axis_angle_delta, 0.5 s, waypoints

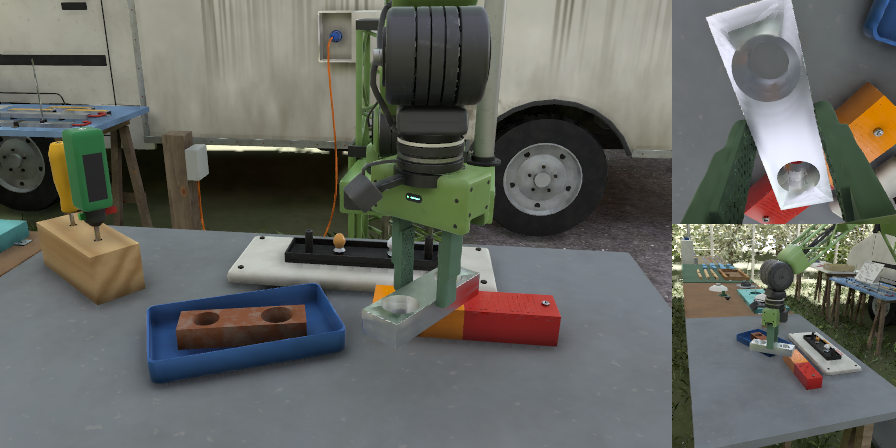R 916 140 92, 0 1 -100, -49 -87 -1, 43. Base. Camera 1478 186 383, -91 -23 -35, -24 97 -1

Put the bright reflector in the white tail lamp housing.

position: -6.4 -2.8 0.6; rotation: 0.00 0.00 1.00 34.5; gripper: 3.3
base: 0.0 0.0 0.0
